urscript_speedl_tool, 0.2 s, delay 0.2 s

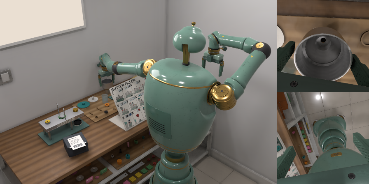R 430 730 1558, 0 100 0, 67 0 -74, 110. L -280 1009 1984, -1 100 0, 85 1 53, 102. Base. Camera 1113, -1 48 87, 100 3 0

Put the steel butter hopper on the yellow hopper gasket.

speedl(in_tool([0.000, 0.000, 0.000, 0.00, 0.00, 0.00]), a=5) # right
rq_move(0) # right
speedl(in_tool([-0.001, 0.006, 0.003, 0.00, 0.00, 0.00]), a=5) # left
rq_move(63) # left
set_base([0.000, 0.000, 0.00])
